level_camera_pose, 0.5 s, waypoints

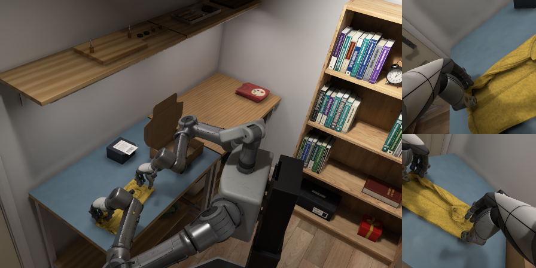R -140 1288 1251, 6 100 -3, -88 7 46, 32, tips 15 27 134, 24 75 136, 6 75 135, -12 76 131. L -307 1343 1089, -1 100 0, 88 1 -47, 28, tips 15 -29 134, 25 -73 135, 6 -73 135, -11 -74 131. Base. Camera 2161, 6 60 80, 99 -10 0
R465822563506600497412507546032t500500500i500500500m500500500r500500500 L423836522499600500588501453028t500500500i500500500m500500500r500500500 B500500500

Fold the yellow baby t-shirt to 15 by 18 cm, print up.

Ri500499500 L423820523499600500588501453031t500502500i500499500m500499500r500499500
